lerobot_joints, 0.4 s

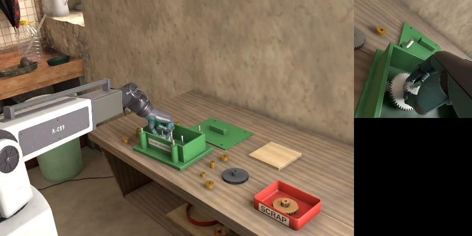R joints -14 80 140 -30 -54 55, 750 106 49, 1 0 -100, 88 -48 1, 14, tips 15 34 121, 24 62 122, 7 63 122, -8 28 64, -17 31 57. Torso joints 659. Base. Camera -258 -791 743, 70 57 -42, 60 -79 -7
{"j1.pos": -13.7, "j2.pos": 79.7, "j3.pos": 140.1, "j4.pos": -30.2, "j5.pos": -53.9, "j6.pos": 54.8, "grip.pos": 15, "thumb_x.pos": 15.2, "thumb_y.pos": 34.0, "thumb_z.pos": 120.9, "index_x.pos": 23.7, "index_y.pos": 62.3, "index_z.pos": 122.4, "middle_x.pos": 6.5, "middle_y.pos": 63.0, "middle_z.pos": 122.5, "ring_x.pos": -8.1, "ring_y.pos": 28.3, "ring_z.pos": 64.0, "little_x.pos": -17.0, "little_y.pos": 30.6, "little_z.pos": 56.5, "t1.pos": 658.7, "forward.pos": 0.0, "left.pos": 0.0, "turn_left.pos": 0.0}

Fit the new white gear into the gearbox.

{"j1.pos": -13.7, "j2.pos": 79.2, "j3.pos": 140.8, "j4.pos": -30.3, "j5.pos": -53.4, "j6.pos": 55.1, "grip.pos": 0, "thumb_x.pos": 18.2, "thumb_y.pos": 53.1, "thumb_z.pos": 112.9, "index_x.pos": 21.5, "index_y.pos": 52.3, "index_z.pos": 119.3, "middle_x.pos": 5.9, "middle_y.pos": 52.6, "middle_z.pos": 118.1, "ring_x.pos": -8.2, "ring_y.pos": 28.4, "ring_z.pos": 63.1, "little_x.pos": -16.6, "little_y.pos": 30.9, "little_z.pos": 58.0, "t1.pos": 658.7, "forward.pos": 0.0, "left.pos": 0.0, "turn_left.pos": 0.0}
